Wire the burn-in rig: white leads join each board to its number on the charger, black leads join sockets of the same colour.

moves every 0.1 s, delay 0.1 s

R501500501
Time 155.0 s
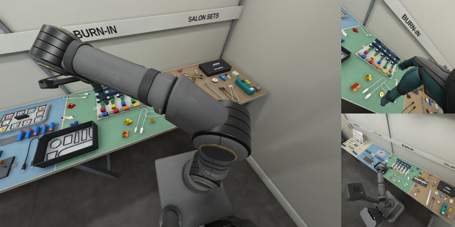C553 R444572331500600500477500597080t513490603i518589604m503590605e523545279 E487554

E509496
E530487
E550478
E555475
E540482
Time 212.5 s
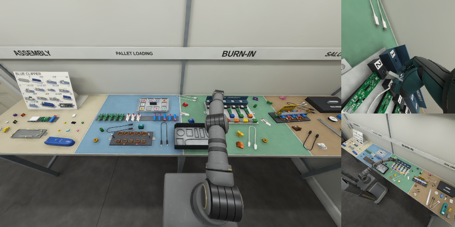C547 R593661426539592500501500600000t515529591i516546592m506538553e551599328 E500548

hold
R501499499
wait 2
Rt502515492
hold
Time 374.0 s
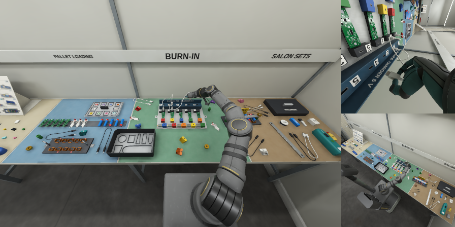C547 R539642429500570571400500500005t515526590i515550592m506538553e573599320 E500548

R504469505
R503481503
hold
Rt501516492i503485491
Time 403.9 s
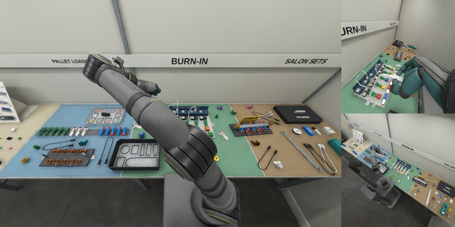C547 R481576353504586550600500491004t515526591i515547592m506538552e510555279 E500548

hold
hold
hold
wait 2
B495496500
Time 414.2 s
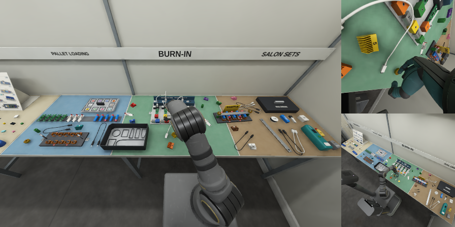C547 R527656349519560422561555557014t514521590i514558592m506537562e514568306 E500548

R500497503485490513500
R500496503486489513500
R500496503487490513500
R501497502491493509500
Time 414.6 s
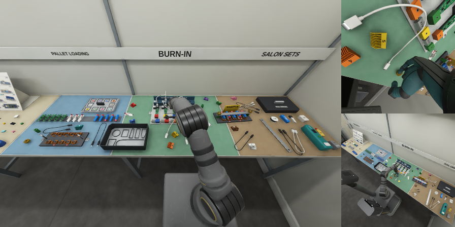C547 R526655350521547415544573552014t514521590i514558592m506537562e518571311 E500548

R501499501
hold
hold
hold
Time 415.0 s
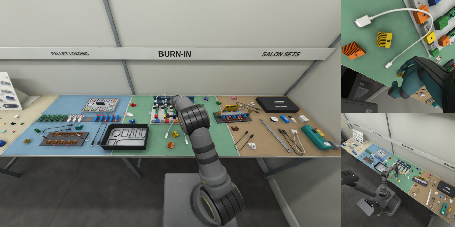C547 R526654351523542412535580548014t514521590i514558592m506537562e519572313 E500548

R500498501496497506500
R500497502491493511500
R500496503489490515500
R500496502489489516500
R500496502490490517500
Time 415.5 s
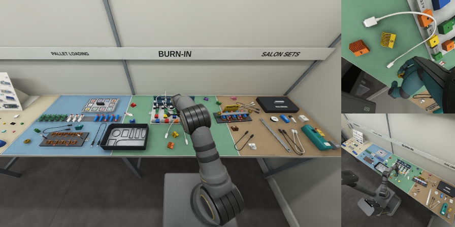C547 R526653351525537411523587543014t514521590i514558592m506537562e522573315 E500548

R500496502490490517500
R500496503491490518500
R499495503492489518500
R499495502493490519500
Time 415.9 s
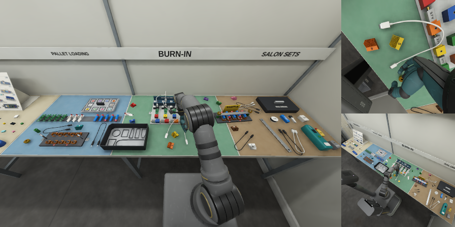C547 R526652352530532410499594534014t514521590i514558592m506537562e526575317 E500548

R500496502493490519500
R500496502494490519500
R500496503495490519500
R499495503496490519500
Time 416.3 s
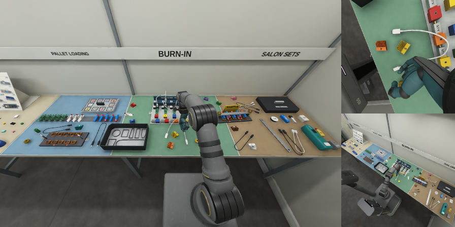C547 R526650353534532411473593524014t514521590i514558592m506537562e530577320 E500548

R499495502497490520500
R500496502498490520500
R500496503498490520500
R500498503499490520500
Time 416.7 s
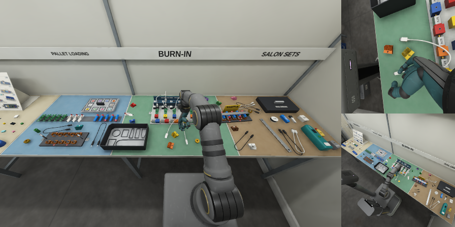C547 R525649354536537415449585515014t514521590i514558592m506537562e534578321 E500548

R499500503500491520500
R500501502501491520500
R500502501502491520500
R501503501503491520500
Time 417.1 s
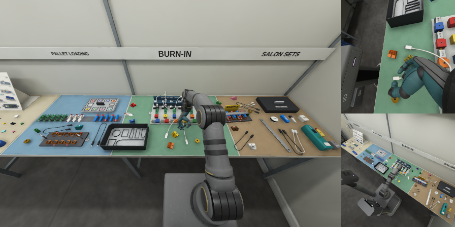C547 R525649355536546419428569507014t514521590i514558592m506537562e538579322 E500548

R501503500503491520500
R501503500504491520500
R501503499505491520500
R501502499506491520500
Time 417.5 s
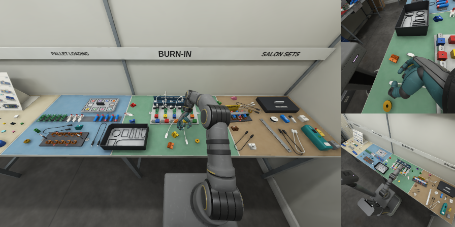C547 R525650355532557425413549500014t514521590i514558592m506537562e542580322 E500548

R501502499506491520500
R502502499507492519500
R502503499508492519500
R502503499509492519500
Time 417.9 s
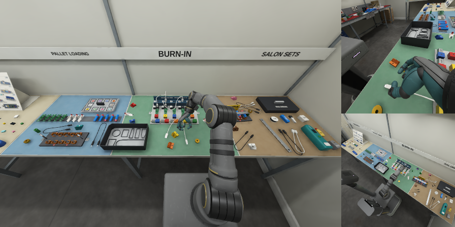C547 R525652355525570433404527493014t514521590i514558592m506537562e547579321 E500548

R502504499509492518500
R501507499508493516500
R502512499506495512500
R501516499504497508500
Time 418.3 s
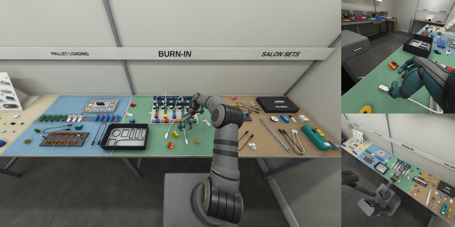C547 R525654355514581443401506485014t514521590i514558592m506537562e551578320 E500548

R501516500
R500511500
R501506500
hold
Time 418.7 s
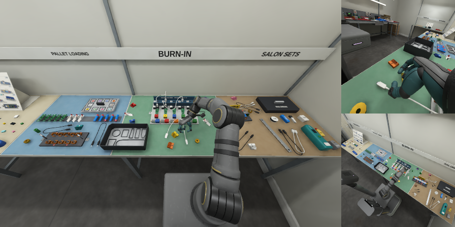C547 R525659355509584446402500483014t514521590i514558592m506537562e553581321 E500548

hold
hold
R502506496500501500500
R504514492500502500500
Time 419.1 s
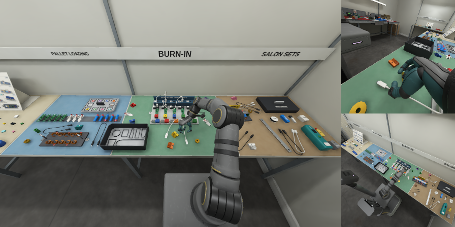C547 R525660355510584446402500483014t514521590i514558592m506537562e553581321 E500548

R506522487500503500500
R506527485
R505526486
R504523489500501500500
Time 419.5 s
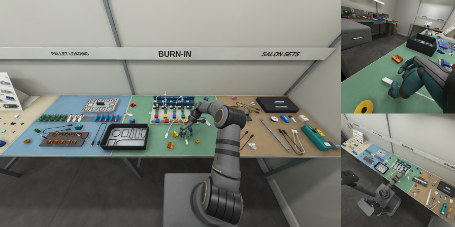C547 R527668351508584446401500485014t514521590i514558592m506537562e555582321 E500548

R502517493
R501513495
hold
hold
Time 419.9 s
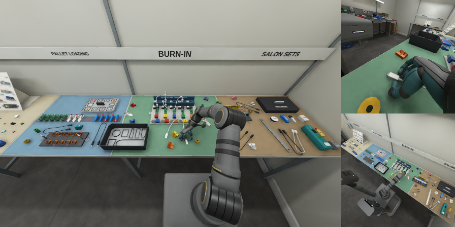C547 R527674348508584446401500486014t514521590i514558592m506537562e556584322 E500548

hold
R501500499t500502500i500497500
R502500499t500504500i500495500
hold
R502500499t500504500i500495500
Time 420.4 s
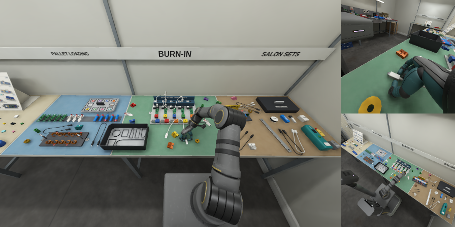C547 R528674348508584446401500486010t514523590i515555592m506537562e557584322 E500548

Ri500495500
Ri500495500
R500500500t500503500i500495500
Rt500503500
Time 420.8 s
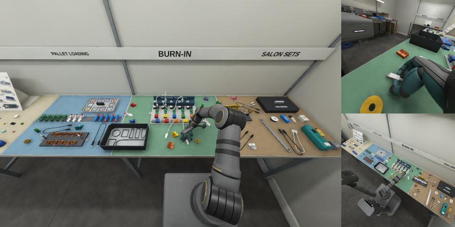C547 R528674348508584446401500486004t514526591i515549592m506537562e557584322 E500548

Rt500502499i500497498
R500498500t501507496i502492495m500500498
R500490500t502512494i503488492m500500497
R500479500501500500500t501507496i502492495
R501465499505500500500t500505498i501494497m500500497
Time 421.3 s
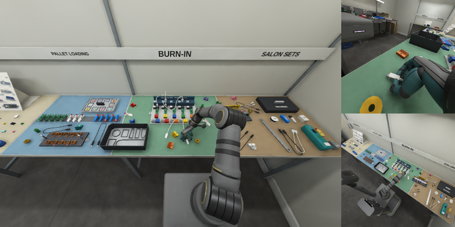C547 R528673348508584446401500486003t515527590i515548592m506537560e557583322 E500548

R501455499511501501500e497458474
R500449502516502501500m500500497
R498448507519502502500t500507497i501493496
R495454518521502502500t500506497i501494496m500500497
